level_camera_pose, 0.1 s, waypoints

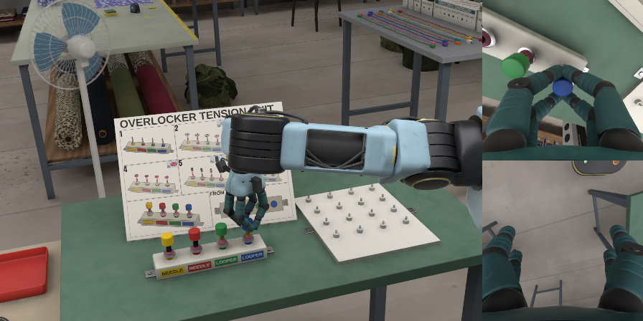R 829 490 1140, 0 100 0, -100 0 3, 112, tips 19 -66 131, 19 66 131, -19 66 131, -19 -66 131. L -24 681 1132, 0 100 0, 77 0 64, 0, tips 19 5 130, 19 -6 131, -19 -6 131, -19 6 131. Base. Camera 770, -2 42 91, 100 5 0
R707623535500600500400500503112t500500500i500500500m500500500r500500500 L494670533500600500577500564000t500500500i500500500m500500500r500500500 B500500500

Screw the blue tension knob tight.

L494670533500600500599500485000t500493497i500513494m500511495r500487493
